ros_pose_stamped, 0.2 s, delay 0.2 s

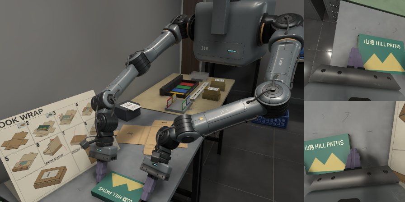R 710 -119 824, 38 19 -91, 28 -96 -8, 0. L 660 65 821, 67 7 -74, 19 -98 7, 0. Base. Camera 1036 458 1392, -67 -63 -38, -68 74 -2
right_pose: {position: {x: 0.7101, y: -0.1189, z: 0.8238}, orientation: {x: -0.967, y: -0.130, z: -0.206, w: 0.068}}
right_gripper: {position: 0.0000}
left_pose: {position: {x: 0.6603, y: 0.0646, z: 0.8209}, orientation: {x: 0.928, y: 0.101, z: 0.359, w: 0.000}}
left_gripper: {position: 0.0000}
base: {forward: 0.0000, left: 0.0000, turn_left: 0.000}

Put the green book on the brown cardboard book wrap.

right_pose: {position: {x: 0.7099, y: -0.1141, z: 0.8512}, orientation: {x: -0.967, y: -0.131, z: -0.207, w: 0.070}}
left_pose: {position: {x: 0.6616, y: 0.0608, z: 0.8480}, orientation: {x: 0.928, y: 0.100, z: 0.359, w: 0.002}}
left_gripper: {position: 0.0003}
